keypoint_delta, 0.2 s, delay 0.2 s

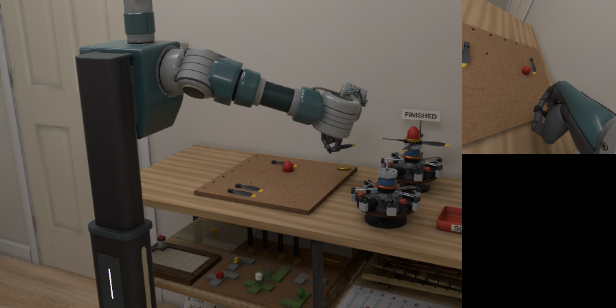R 291 572 1779, 2 100 -1, -34 1 94, 2, tips 17 34 106, 18 57 108, 6 45 63, -10 43 56, -22 41 51. Base. Camera 695, -1 30 95, 100 5 0

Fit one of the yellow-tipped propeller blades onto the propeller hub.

R551475392513499507505500492t500507497i501493496m500499500r500500500l501499501 B500500500
